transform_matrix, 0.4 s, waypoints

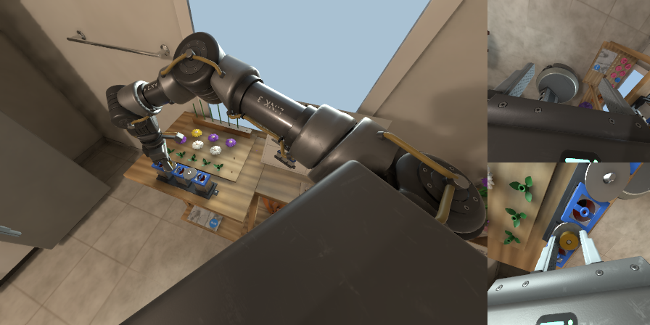R 593 0 118, 0 0 -100, -98 21 0, 37. L 481 441 202, 0 0 -100, 68 -74 0, 110. Base. Head -34 54. Camera 111 -40 643, 49 -33 -81, -56 -83 0
right matrix: -0.207 -0.978 -0.004 0.593 -0.978 0.207 0.001 0.000 0.000 0.004 -1.000 0.118; gripper: 0.037
left matrix: 0.737 0.675 0.004 0.481 0.675 -0.737 0.002 0.441 0.004 0.001 -1.000 0.202; gripper: 0.110
base: 0.000 0.000 0.000
head: -0.589 0.940

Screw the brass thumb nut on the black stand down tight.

right matrix: 0.657 -0.753 -0.002 0.593 -0.753 -0.657 0.001 -0.001 -0.002 0.001 -1.000 0.118
left matrix: 0.737 0.676 0.003 0.481 0.676 -0.737 0.003 0.441 0.004 0.000 -1.000 0.202
